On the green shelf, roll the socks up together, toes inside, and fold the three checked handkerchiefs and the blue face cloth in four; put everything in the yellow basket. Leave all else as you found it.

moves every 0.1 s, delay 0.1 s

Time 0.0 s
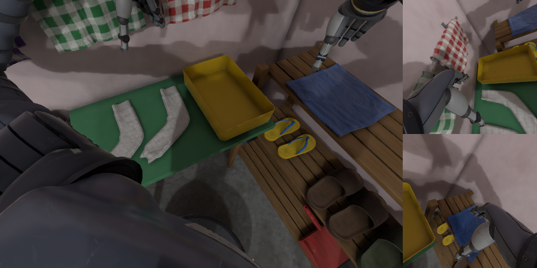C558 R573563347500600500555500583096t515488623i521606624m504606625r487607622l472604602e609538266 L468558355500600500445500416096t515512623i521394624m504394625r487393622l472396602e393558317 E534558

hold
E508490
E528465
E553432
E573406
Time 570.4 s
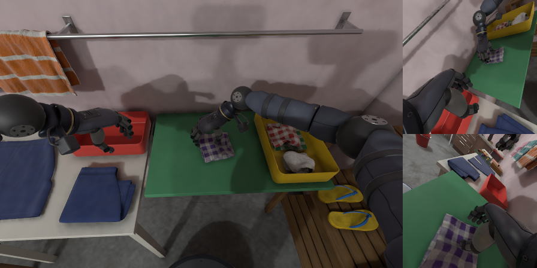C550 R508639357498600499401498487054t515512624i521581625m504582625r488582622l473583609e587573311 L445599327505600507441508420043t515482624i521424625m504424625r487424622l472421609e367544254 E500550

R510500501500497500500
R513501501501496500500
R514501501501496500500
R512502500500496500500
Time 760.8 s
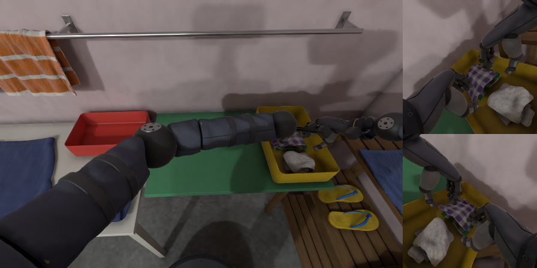C550 R600627352481598502467492594038t515520624i521573625m504574626r488574622l473576609e637543263 L574627352520598501466508406038t515480624i521427625m504426625r487426622l472424609e477576307 E500550

R500500500e503511493
Re503511494 L500500500
Re502512494 Le499500500
Re502511494 Le501500500
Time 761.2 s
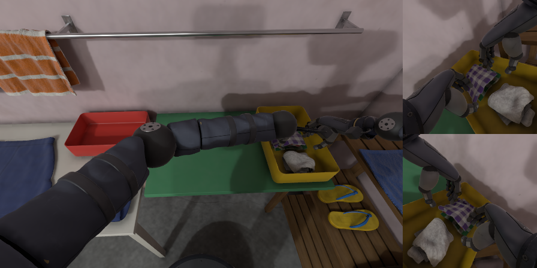C550 R600627352481598502467492594038t515520624i521573625m504574626r488574622l473576609e638547260 L574627352519598502466508406038t515480624i521427625m504426625r487426622l472424609e477576307 E500550

Re501510495 Le501500500
Re500509495
Re500509495
Re500509496
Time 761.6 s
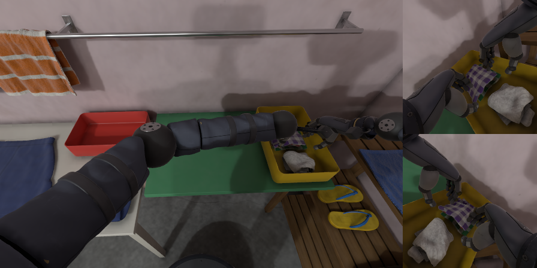C550 R600627352481598502467492594038t515520624i521573625m504574626r488574622l473576609e639552258 L574627352519598502466508406038t515480624i521427625m504426625r487426622l472424609e477576307 E500550

Re500509496
hold
Re500508496
Re500510495
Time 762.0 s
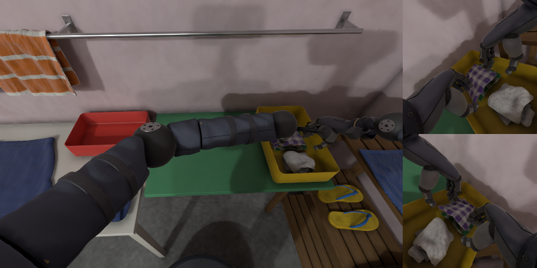C550 R600627352481598502467492594038t515520624i521573625m504574626r488574622l473576609e639555257 L574627352519598502466509406038t515480624i521427625m504426625r487426622l472424609e477576307 E500550

Re500509495
Re499509498
Re499511498
hold
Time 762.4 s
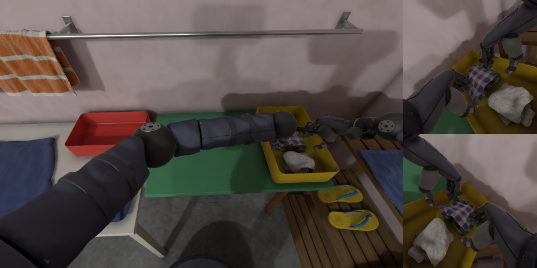C550 R600628352481598502467492594038t515520624i521573625m504574626r488574622l473576609e639560255 L574627352519598502466509406038t515480624i521427625m504426625r487426622l472424609e477576307 E500550

Re499510497
Re499512495
Re499512495
Re498513497
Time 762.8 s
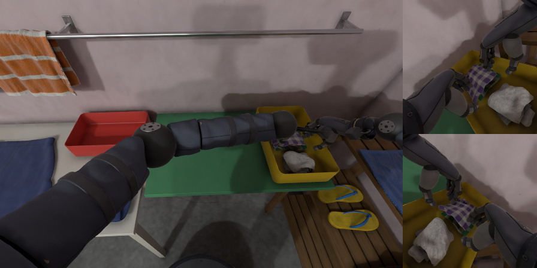C550 R600628352481598502467492594038t515520624i521573625m504574626r488574622l473576609e639565254 L574627352519598502466508406038t515480624i521427625m504426625r487426622l472424609e477576307 E500550

Re497515497
Re497515496
R499500500e496518496
Re494522496
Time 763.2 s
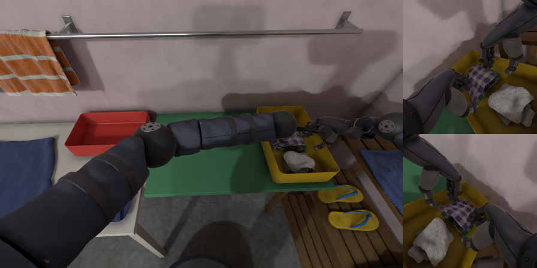C550 R600627352481598502467492594038t515520624i521573625m504574626r488574622l473576609e638571252 L574627352519598502466508406038t515480624i521427625m504426625r487426622l472424609e477576307 E500550

Re492525497
R500499500t500499500i500501500e492523497 Lt500501500r500499500
R500493499502500500500e496512496 L499494500502500499500
R500486499503501501500 L497487499503499499500
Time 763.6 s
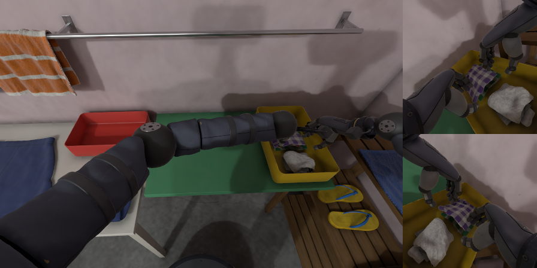C550 R600627352481598502467492594039t515520624i521574625m504574626r488574622l473576609e634581251 L574627352520598502466509406039t515480624i521427625m504426625r487426622l472424609e477576307 E500550

R500483498503501501500 L492485497503500499500
R499482498504501500500e494516494 L487486496503501499500
R498483499503503499500e472556498 L481488496503502500500
R502487497502505499500e461565504 L478490495502502501500
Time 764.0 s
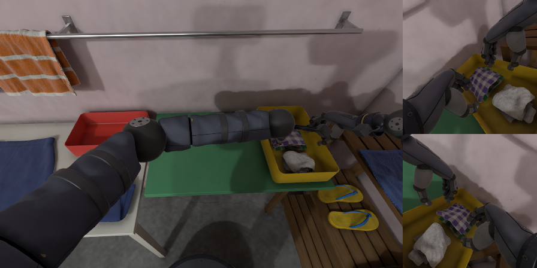C550 R600619351480598508468486594040t515519624i521574625m504574626r488574622l473576609e634583248 L569621351521597507466514407039t515480624i521427625m504426625r487425622l472424609e472575310 E500550

R504487496501507499500e464549508 L474492495501503502500
R503485496501507498500e467536512 L468492494501504502500
R502483496502507497500e468529515 L464491492501505502500
R501482496502507497500e471523516 L463490492501504502500
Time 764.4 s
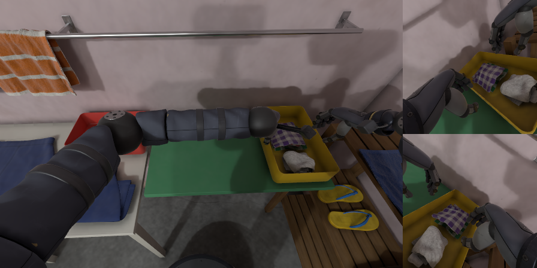C550 R602613350483598513478484596040t515519624i521574625m504574626r488574622l473576609e618606251 L557617349519598509461516409039t515480624i521426625m504426625r487425622l472424609e458574313 E500550

R501483496501506498500e474518517 L464491493501504502500
R502483497501506498500e476513518 L464491493502505502500
R502483497502507498500e478510517 L464491492502504502500
R502482496502507498500e480508516 L464491492501504502500
